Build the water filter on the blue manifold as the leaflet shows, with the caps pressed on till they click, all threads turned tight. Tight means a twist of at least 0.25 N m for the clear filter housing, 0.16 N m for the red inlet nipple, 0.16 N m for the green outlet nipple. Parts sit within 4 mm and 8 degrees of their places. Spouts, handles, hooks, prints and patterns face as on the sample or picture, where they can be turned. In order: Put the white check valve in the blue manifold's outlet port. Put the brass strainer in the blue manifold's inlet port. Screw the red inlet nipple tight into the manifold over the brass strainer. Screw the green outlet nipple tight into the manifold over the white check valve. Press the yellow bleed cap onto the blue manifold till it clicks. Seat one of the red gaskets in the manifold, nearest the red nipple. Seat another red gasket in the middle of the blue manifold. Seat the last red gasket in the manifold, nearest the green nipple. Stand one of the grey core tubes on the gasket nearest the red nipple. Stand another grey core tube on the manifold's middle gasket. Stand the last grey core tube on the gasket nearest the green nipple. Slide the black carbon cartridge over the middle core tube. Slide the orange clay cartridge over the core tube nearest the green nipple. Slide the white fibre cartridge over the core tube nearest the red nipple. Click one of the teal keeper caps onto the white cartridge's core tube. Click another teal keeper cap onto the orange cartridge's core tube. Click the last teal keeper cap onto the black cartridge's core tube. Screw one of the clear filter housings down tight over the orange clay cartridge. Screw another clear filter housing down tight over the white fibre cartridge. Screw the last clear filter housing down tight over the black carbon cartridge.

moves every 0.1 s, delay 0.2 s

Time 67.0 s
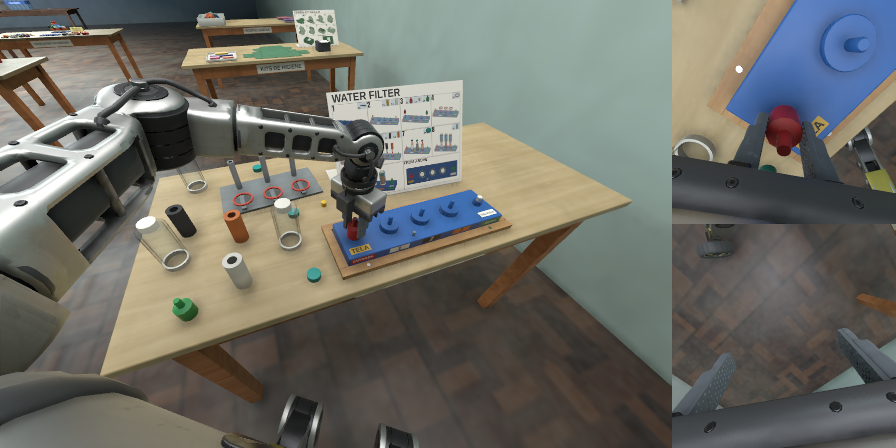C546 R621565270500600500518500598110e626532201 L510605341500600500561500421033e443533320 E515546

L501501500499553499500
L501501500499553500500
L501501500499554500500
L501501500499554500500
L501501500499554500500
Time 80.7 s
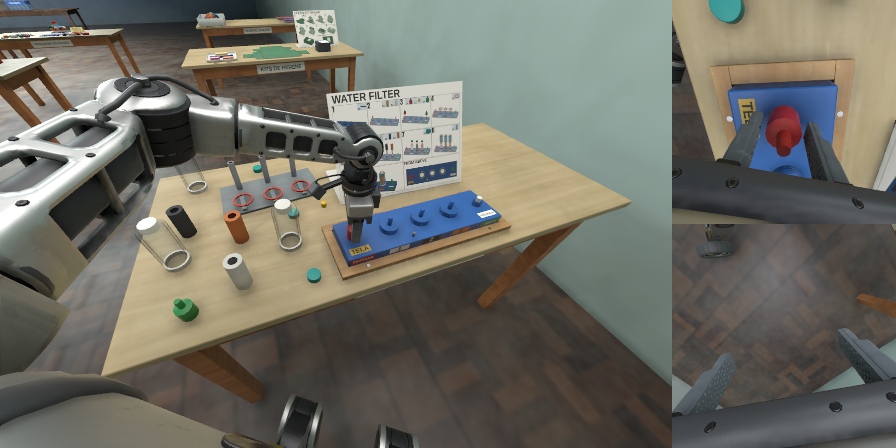C546 R621566270500600500518500598110e626532201 L510606341500600499494501600034e444533320 E515546

L500500500500512500500
L500500500500533500500
L500500500500547500490
L500500500500552499500
L500500500500552499500
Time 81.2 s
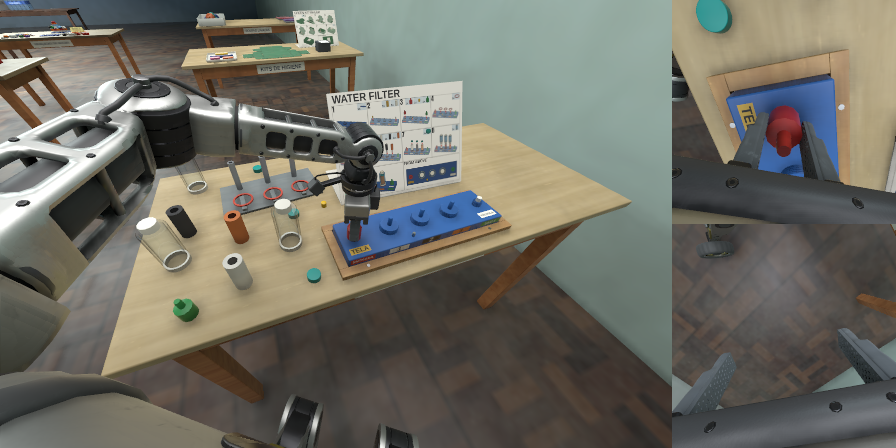C546 R621566270500600500518500598110e626532201 L510606341500600499526501597034e444533320 E515546

L500500500500552500500
L500500500500553500500
L500500500500553499500
L500500500500552499500e500499501
L500500500500552499500
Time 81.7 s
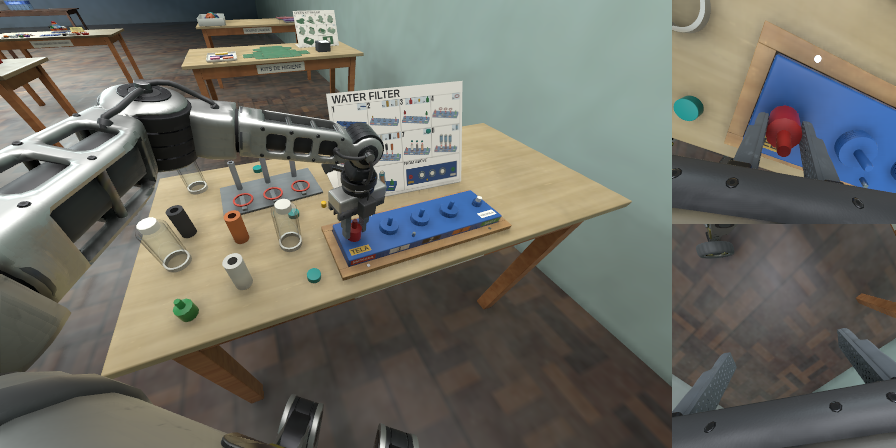C546 R621566270500600500518500598110e626532201 L510606341500600499595500532034e443534320 E515546

L500500500500553499500
L500500500500553499500
L500500500500552499500
L500500500499552499500
L500500500499552499500
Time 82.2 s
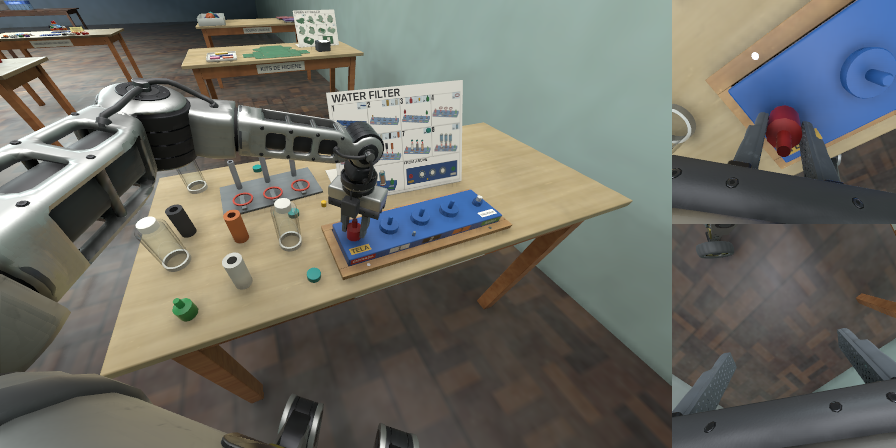C546 R621565270500600500518500598110e626532201 L510606341500600500579500439034e443534320 E515546

L500500500499552499500
L500500500499553500500
L500500500499553500500
L500500500499552500500e500497500
L500500500499552500500
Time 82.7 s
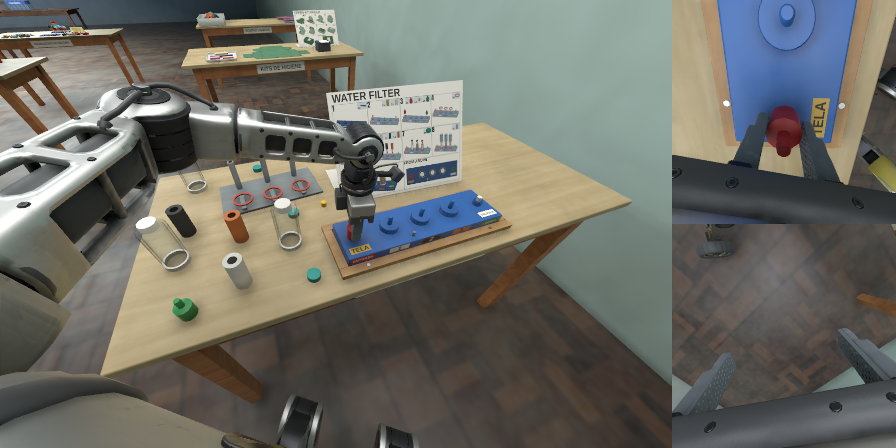C546 R621565270500600500518500598110e626532201 L510606341500600500492500400034e443535320 E515546

L500500500499553500500
L500500500499553500500
L500500500499552500500
L500500500499552500500
L500500500499552500500
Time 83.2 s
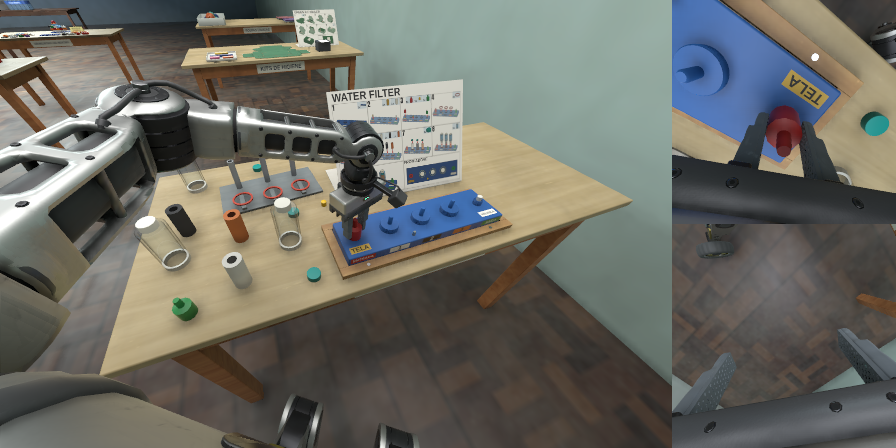C546 R621565270500600500518500598110e626532201 L510606341500600500413500451034e443535320 E515546

L500500500500553500500
L500500500500553500500
L500500500500552500500
L500500500500552500500
L500500500500553500500e501497500
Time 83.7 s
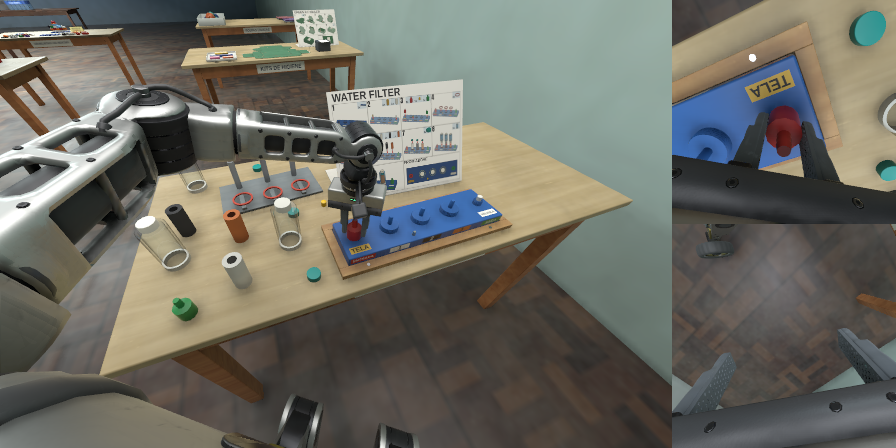C546 R621565270500600500518500598110e626532201 L510606341500600500411500545034e442536319 E515546

L500500500500541500500
L500500500500520500500
hold
hold
L500500500500500500512
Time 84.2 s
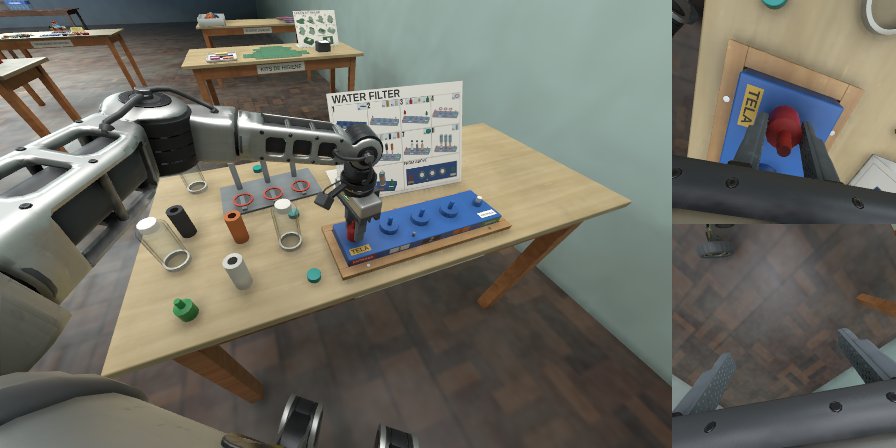C546 R621566270500600500518500598110e626532201 L510607341500600500458500591034e443536319 E515546

hold
hold
hold
L500500500500496500500
L500500500500478500500
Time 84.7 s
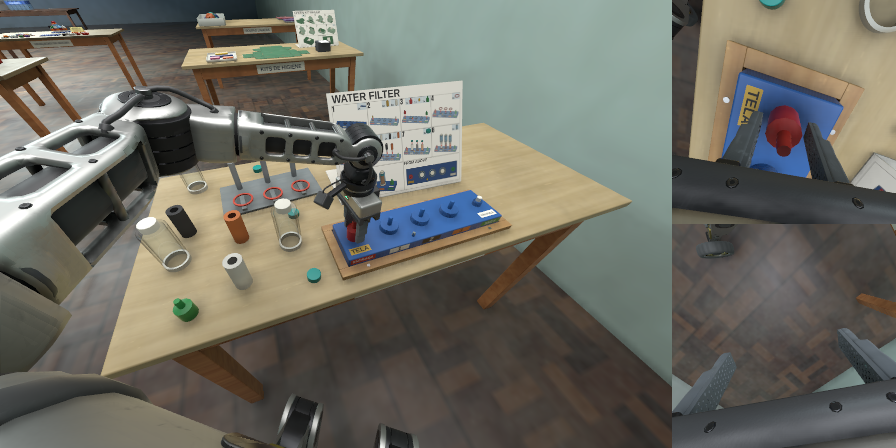C546 R621566270500600500518500598110e626532201 L510607341500600500458500591046e443536319 E515546

L500500500500459500500
L500500500500449500500
L500500500500448500500
L500500500500448500500
L500500500500447500500
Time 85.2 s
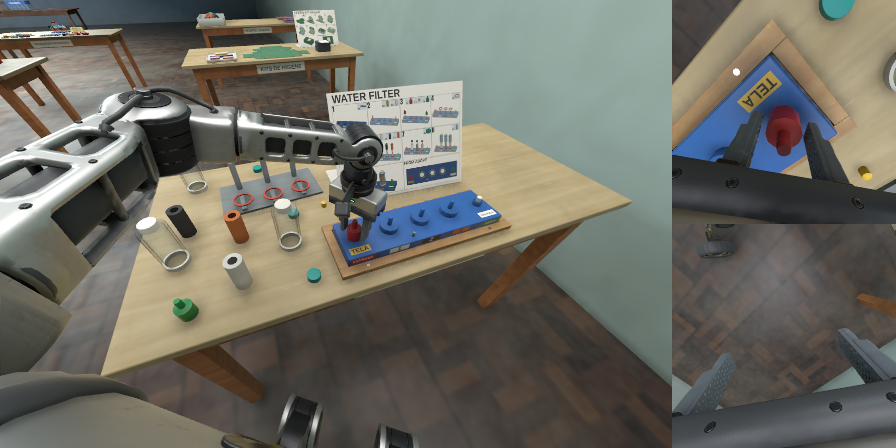C546 R621566270500600500518500598110e626532201 L510606341500600500413500550046e443536319 E515546

L500500500500447500500e500497500
L500500500500448500500
L500500500500448500500
L500500500500448500500
L500500500500448500500
